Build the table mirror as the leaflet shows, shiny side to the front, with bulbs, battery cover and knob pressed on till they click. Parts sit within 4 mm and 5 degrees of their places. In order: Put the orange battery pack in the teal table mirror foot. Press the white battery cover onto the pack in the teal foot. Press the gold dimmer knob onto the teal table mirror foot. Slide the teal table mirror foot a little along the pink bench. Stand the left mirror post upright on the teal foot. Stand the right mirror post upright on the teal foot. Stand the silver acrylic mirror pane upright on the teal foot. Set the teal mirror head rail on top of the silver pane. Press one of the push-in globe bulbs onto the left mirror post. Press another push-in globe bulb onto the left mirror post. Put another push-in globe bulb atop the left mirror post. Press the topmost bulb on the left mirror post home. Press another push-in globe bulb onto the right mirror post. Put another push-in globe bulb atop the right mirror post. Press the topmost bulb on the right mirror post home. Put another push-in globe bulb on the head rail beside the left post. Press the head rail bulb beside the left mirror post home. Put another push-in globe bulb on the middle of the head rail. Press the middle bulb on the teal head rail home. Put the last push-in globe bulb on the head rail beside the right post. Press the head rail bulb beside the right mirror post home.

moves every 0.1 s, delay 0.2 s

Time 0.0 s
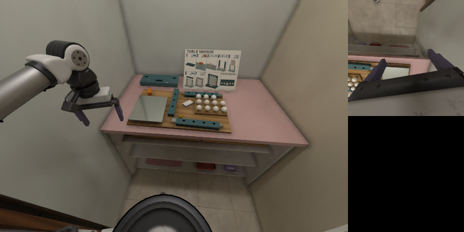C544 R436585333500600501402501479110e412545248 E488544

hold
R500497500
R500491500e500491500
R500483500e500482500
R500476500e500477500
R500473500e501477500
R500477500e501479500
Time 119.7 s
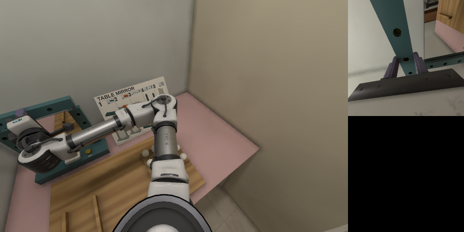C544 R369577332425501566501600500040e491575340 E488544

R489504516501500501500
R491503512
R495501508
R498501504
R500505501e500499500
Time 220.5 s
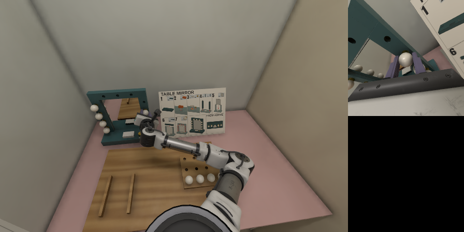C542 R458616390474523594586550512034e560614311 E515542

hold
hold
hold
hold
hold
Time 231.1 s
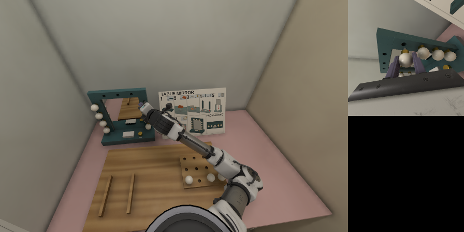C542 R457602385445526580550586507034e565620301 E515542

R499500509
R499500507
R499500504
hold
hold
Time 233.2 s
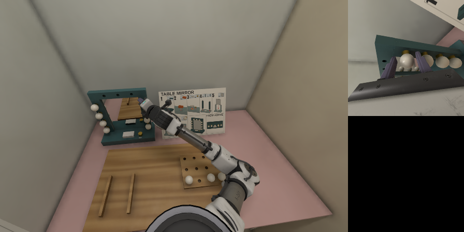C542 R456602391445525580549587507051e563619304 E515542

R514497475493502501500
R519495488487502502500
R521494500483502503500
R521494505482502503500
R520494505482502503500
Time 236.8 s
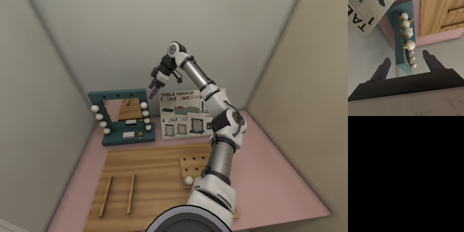C542 R468588394443582493513500401087e546577329 E515542

R483524498
R483525498
R485523498e498510500
R488517499
R493510499
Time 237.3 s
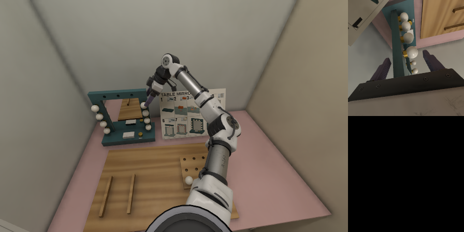C542 R461600393444582492513499401087e544584330 E515542

R497505499500500500470
R499502500
R499501500
hold
hold
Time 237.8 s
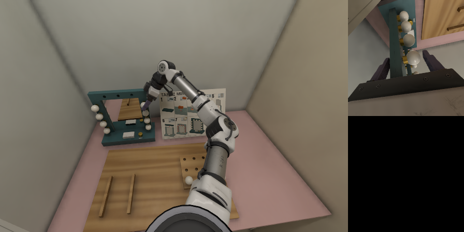C542 R457605393444582492513499401078e543586330 E515542

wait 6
R500501501501500500518
hold
hold
hold
hold
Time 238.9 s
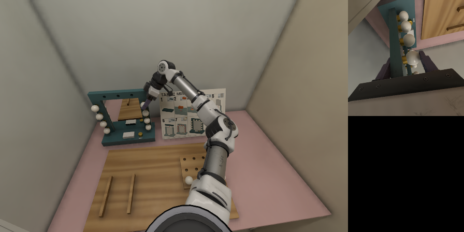C542 R457605393444582491513499401068e543586331 E515542

hold
hold
hold
R507489501
R515478501
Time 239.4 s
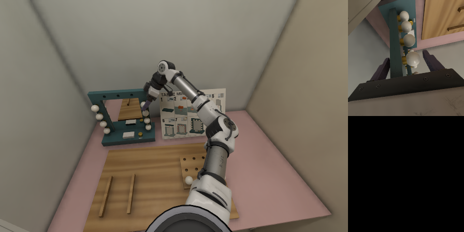C542 R457605393444583492513499401086e543586330 E515542

R521469502
R523467502500500500460
R525470501501499499500e508480497
R526480497502498496500e511483495
R527505488505497492500e520495490
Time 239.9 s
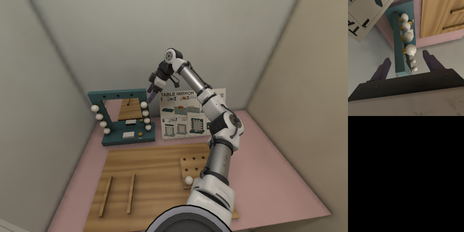C542 R466592394444583492513500401086e545580330 E515542

R525529479507495488500
R524539472508492487500
R522537469509490488500
R522535466508488489500e528514477
R522532464507486490500e528511475
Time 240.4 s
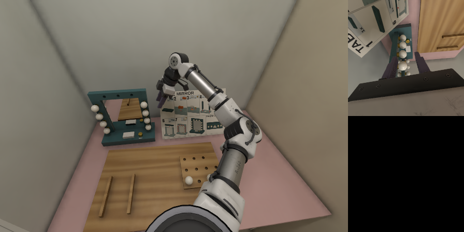C542 R480601384460592498524508403046e557580323 E515542

R522530462506485492500
R522528460504485493500
R522526459502484494500
R522525458500483495500
R523524457498483497500e519515469
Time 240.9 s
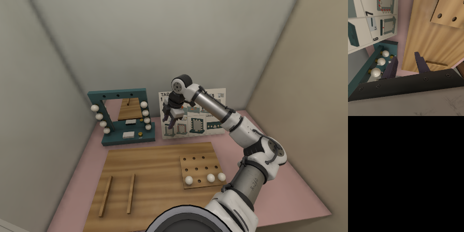C542 R492617364475597501550514415046e571588309 E515542

R523523457496484498500e521503467
R522522456494485499500e522494466
R522521454491487501500e518501466
R522520454489489503500e517503463
R521520454488490505500e515498463
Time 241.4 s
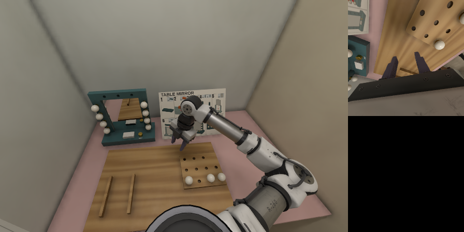C542 R504630340480597489574508433046e583593292 E515542

R519518455487493506500e512502464
R516516458486496506500e508510467
R511514467488498505500e506501476
R507511476491500503500e506491483
R504507487e504493490
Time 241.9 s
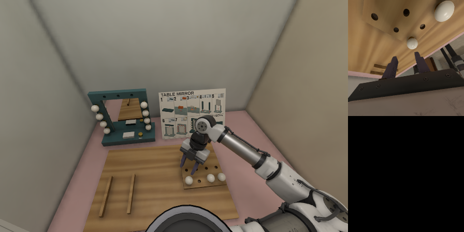C542 R514640316473590465582502442046e590596272 E515542

R502504496498500501500e501497497
hold
hold
R500500500
hold
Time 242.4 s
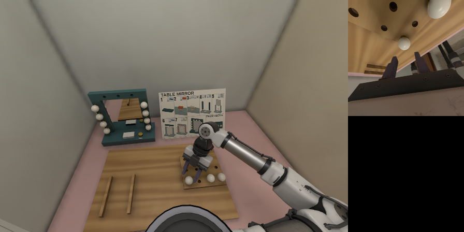C542 R516643311471586459582500442046e592594267 E515542

hold
R500509499500501499500
R501518499
R501521499
R500520500
R500519501
R500517500
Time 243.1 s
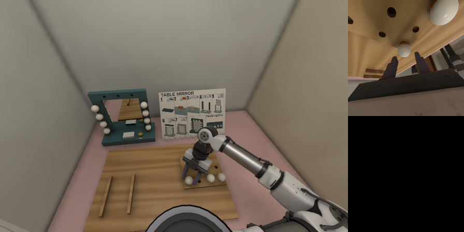C542 R516650311472587459581499442046e592597266 E515542

R500511500
R500505500
hold
R500501500
R500500500500500500460
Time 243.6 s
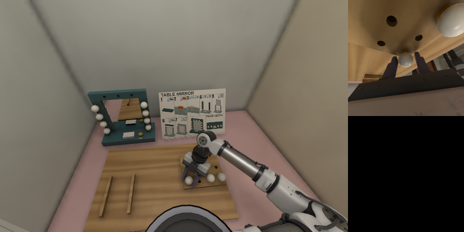C542 R516656311472587459581499442046e591601266 E515542

R500500500500500500460
R500500500500500500460
hold
R500500500500500500461
hold
hold
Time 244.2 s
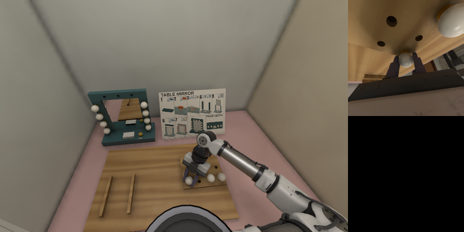C542 R516656311472587459581499442034e591601266 E515542

hold
R500488500e502491502
R498476502501500500500
R487474512506498500500
R474478524511496500500
R465483532515495500500
R460486534517495501500e489497537
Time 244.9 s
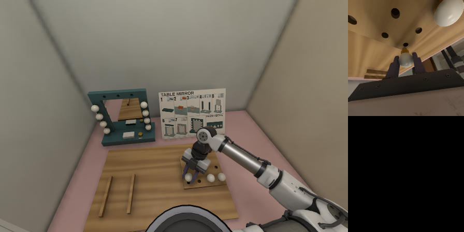C542 R514648313472588462582501443034e591597268 E515542

R458487533518495502500e487495537
R457486532519495502500
R456484531519495502500
R456482530519496502500
R456481529519497502500
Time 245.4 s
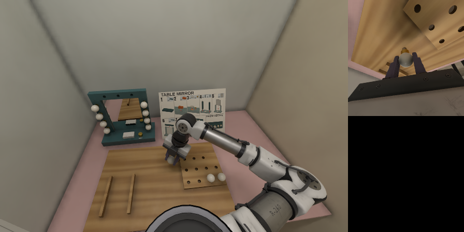C542 R493640330473596488587519454034e584594289 E515542

R456480529519497502500e477487535
R456478529520497502500
R456477529520498502500
R456477529519499502500
R456476529519499502500
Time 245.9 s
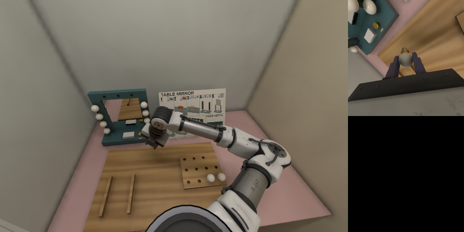C542 R471631344470594516589533468034e572589308 E515542

R456475528520500501500
R455474527520500501500
R455473526520500502500
R456473525520500502500
R456472523520500502500e460484520
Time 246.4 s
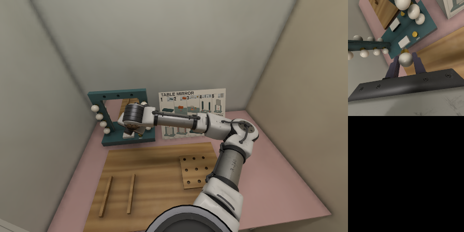C542 R445616360467580550588545486034e553582325 E515542

R457470522519500501500e460481517
R459470519519501501500
R463471517518501501500
R471475514515500500500
R480481511511500499500
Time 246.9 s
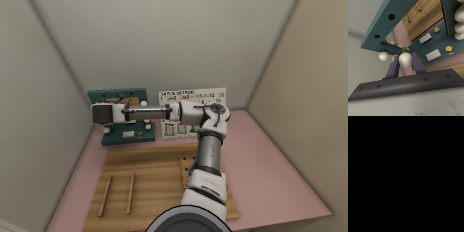C542 R421599372465557574587550503034e532572335 E515542

R490490508506500500500
R497497505
hold
R500500501
hold
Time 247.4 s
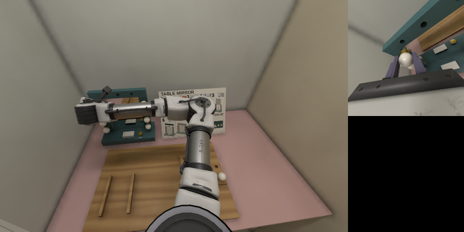C542 R411591377464544582586549511034e522569337 E515542

hold
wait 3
R499497505
R499495511
R499496513
R499498513
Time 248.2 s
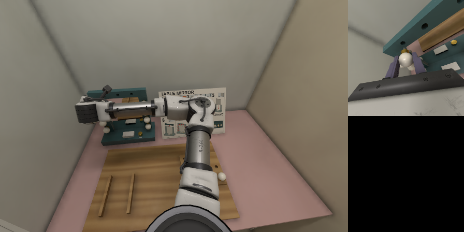C542 R411590379464544582586549511034e522569337 E515542

R498500512
R498500511
R500500508501500500500
R500500504
hold
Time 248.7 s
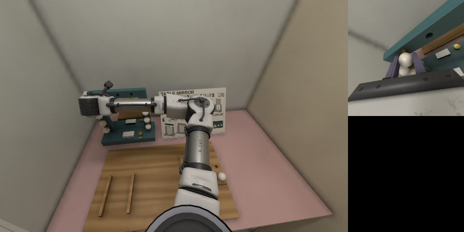C542 R410590385464544583586549511034e521569337 E515542

hold
hold
R500500503
R500500505
R500500500
R500500495500500500516
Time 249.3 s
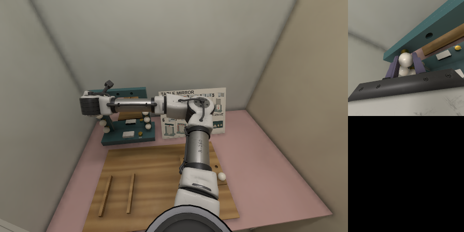C542 R410590386464543583586549512034e521569337 E515542

R500500496
hold
hold
hold
hold
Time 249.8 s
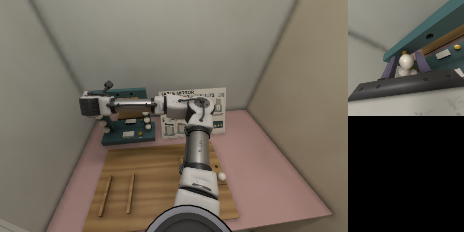C542 R410590385464543583586549512050e521569337 E515542

hold
hold
R502500486
R504499472499500500536
R506495466497501502500
R507490469493502504500
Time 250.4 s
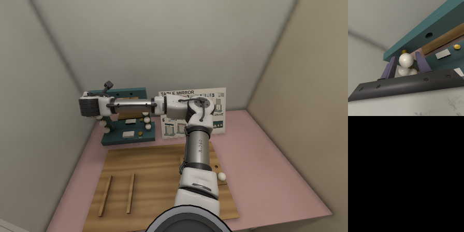C542 R410590383464543583586549511050e522569337 E515542

R507486481489504506500e503495499
R506483494485505508500
R506484502483506508500
R506487505483506508500
R504490506483506507500
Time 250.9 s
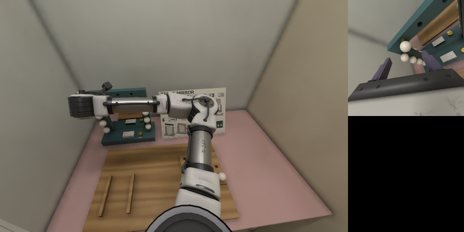C542 R414584371464553577582557499086e524568337 E515542

R503492507483506507500
R503494507483505507500
R503496507483505507500
R503497506483506507500
R502498506483507507500
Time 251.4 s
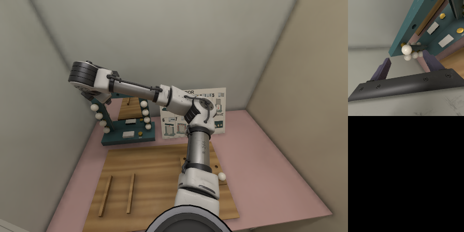C542 R416579374464570561572563470086e522570337 E515542

R501499506483506506500e495503501
R501500506484506506500e494502501
R502500506484507506500e494503501
R502501506483507506500
R502500506483507506500
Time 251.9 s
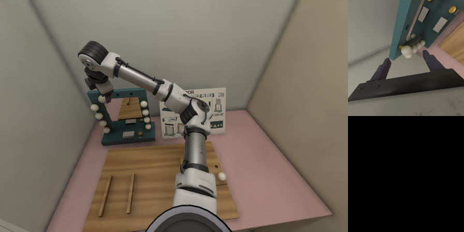C542 R417578377461582543561558446086e519572338 E515542

R501500506484507507500
R502500505484508506500
R502500505484508506500
R501499506484508506500
R502499507484509506500
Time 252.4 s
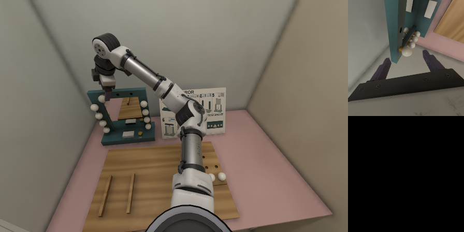C542 R418578381455587520544541420086e515575339 E515542

R502498507484509505500
R501497508484509505500
R501498508485509505500
R500499508486509504500
R499500507489508503500e496497500
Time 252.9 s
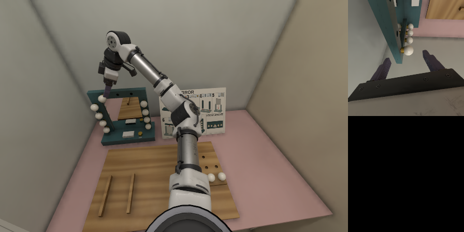C542 R419577384448586501527517405086e510576339 E515542

R498501505492506502500
R498502503496504501500
R498503501
R499502500499500500500
hold
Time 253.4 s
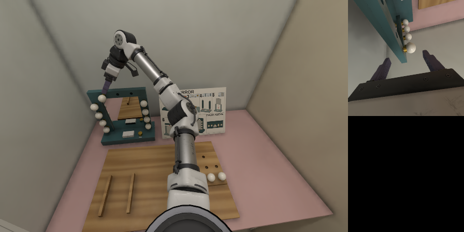C542 R418576388444582493513501401086e508575339 E515542

R500500500
hold
hold
R495506500501500499500
R491512500
R487519499
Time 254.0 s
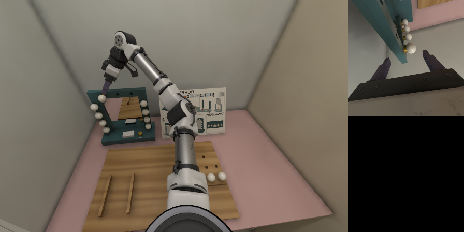C542 R418577388444582492513500401086e507575339 E515542

R485522499
R484523499
R486520499
R491514499
R496506499500500500470
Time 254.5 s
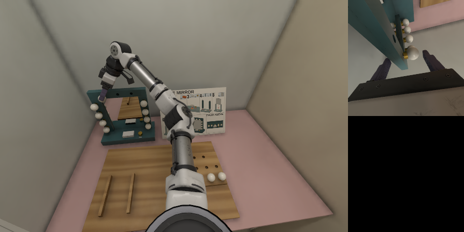C542 R411587387444583493513500401086e504581339 E515542

R499502500
R499501500
hold
hold
hold
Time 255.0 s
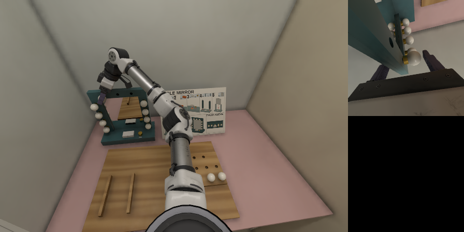C542 R409591387444583493514500401080e503583339 E515542

hold
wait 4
R500501500500501500518
hold
R501501501500500500500
hold
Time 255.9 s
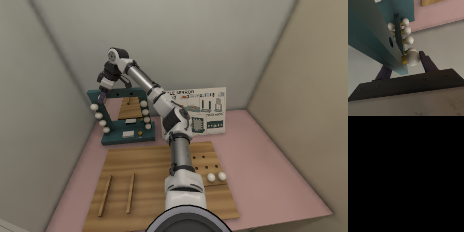C542 R408591387444583493513500401068e503583339 E515542

R500501500
hold
hold
hold
R507488501e505492500
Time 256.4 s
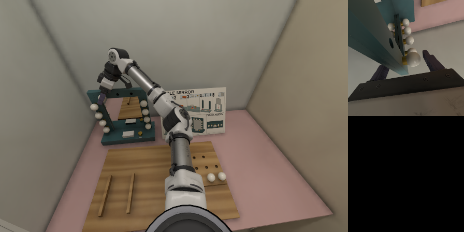C542 R409591387444583493513500401086e503583339 E515542

R516476502e509483501
R522467502
R524466502501500500460
R530470502506498499500
R535475500512496498500
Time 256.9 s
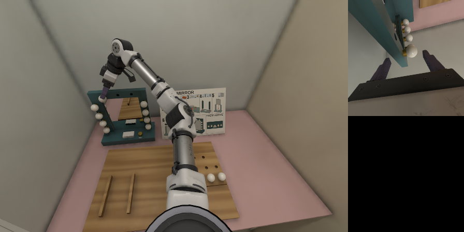C542 R416581388444583493513501401086e506578339 E515542

R538484497516496496500
R538493495517496494500
R538502492516495492500e539504492
R538507488516495491500e539504491
R541513484514495489500e540507489
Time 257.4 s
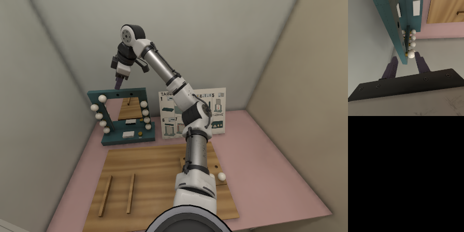C542 R435572387450586511521524405046e521575338 E515542

R543518481513494488500
R543523479511494487500e544505483
R543526477508494487500
R543527475505494487500e543497476
R542528475504494487500e545490472
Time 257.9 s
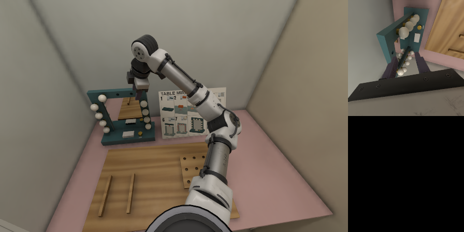C542 R458581377466590529537541417046e543579331 E515542

R543529475502494487500e540493471
R543529474500495488500e535500472
R542528474498495489500e535496468
R542527473497494489500e532494467
R542527472496494490500e529502467
